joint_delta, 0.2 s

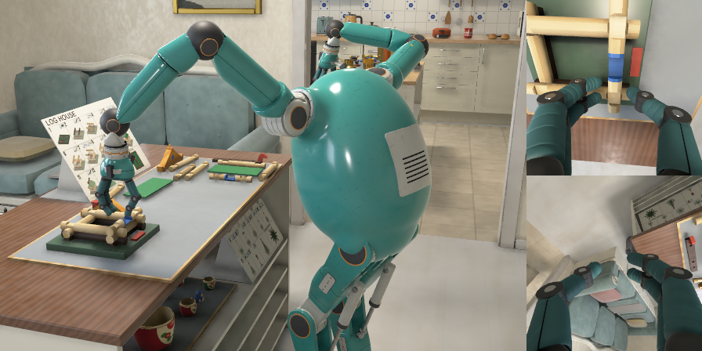R joints 117 111 -75 123 101 -92 -51, 405 -399 285, 27 -12 -95, 1 99 -12, 32, tips 0 -25 145, 12 24 147, -12 24 147. L joints 15 138 -59 98 -20 42 157, 265 646 113, 6 0 -100, -90 -42 -6, 31, tips 0 24 145, 12 -24 147, -12 -24 147. Torso joints 434. Base. Camera -1017 1465 669, 65 -70 -30, -73 -68 -1

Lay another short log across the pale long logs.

R500500500500500500500499t500500500i500500500m500500500 L510518494496510522493500t500500500i500500500m500500500 B500500500
